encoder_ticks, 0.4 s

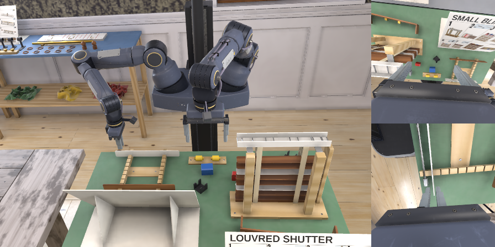R joints 84 72 71 119 79 -76 -54, 339 -362 81, 0 0 -100, 100 0 0, 14. L joints -21 63 -3 33 -16 91 20, 635 42 358, 0 0 -100, 0 -100 0, 110. Torso joints 584. Base. Camera 1456 75 1019, -80 -9 -59, -7 100 -7
3008,2869,2850,3400,2950,1188,1431,14,1808,2762,2017,2426,1862,3083,2281,110,584,0,0,2048

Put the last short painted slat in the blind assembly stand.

3008,2883,2827,3389,2928,1203,1429,14,1807,2762,2017,2426,1861,3083,2281,110,584,0,0,2048
